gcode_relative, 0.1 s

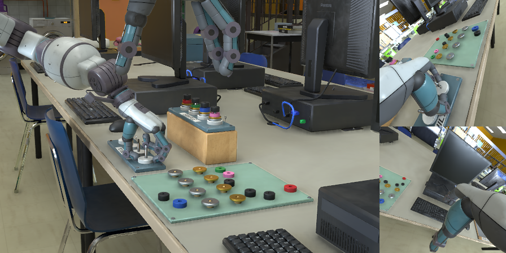R 585 -420 342, 0 0 -100, 100 0 0, 119, tips 21 -14 152, 30 130 154, 6 130 155. L 619 210 3, 3 -1 -100, -85 52 -3, 22, tips 24 -29 133, 25 -87 135, 9 -55 80. Base. Camera 459 -1159 428, 19 95 -23, 98 -20 1

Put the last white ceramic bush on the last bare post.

T2 G91 G1 X-0.1 Y0.0 Z0.5 A0.0 B0.0 C0.0 S21.1
T2 M100 (thumb) -0.1 2.0 0.3
T2 M100 (index) 0.0 -2.0 0.5
T2 M100 (middle) 0.0 0.9 0.0
